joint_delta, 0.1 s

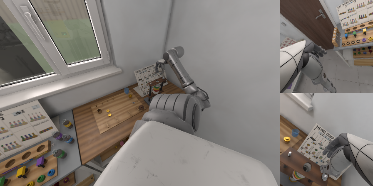R joints -29 49 63 107 60 -85 -1, 219 -807 328, 1 -2 -100, 86 -51 2, 33, tips 15 26 134, 26 75 136, 7 75 135, -11 43 71. L joints -3 56 28 134 61 -96 22, 451 510 372, 0 0 -100, -100 0 0, 104, tips 9 10 133, 25 -112 135, 6 -113 135, -11 -113 131. Torso joints 811. Base. Head -66 44. Camera 84 -75 774, 29 -66 -70, -91 -40 0

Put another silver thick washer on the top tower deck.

R541520435490489516507500t500500500i500500500m500500500r500500500 B500500500
